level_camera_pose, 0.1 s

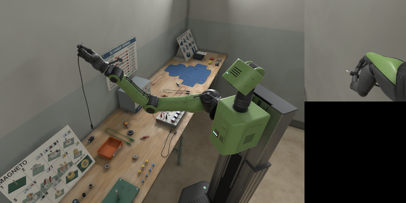R -350 346 868, -49 -66 -57, -63 -18 75, 1, tips 19 35 106, 19 56 107, 6 45 63, -10 43 56. Base. Camera 1059, -1 61 79, 100 1 0
R413587467451434443437482575001t500500500i500500500m500500500r500500500 B500500500

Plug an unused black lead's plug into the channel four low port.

R413587467451434443436482575000t501507497i501492495
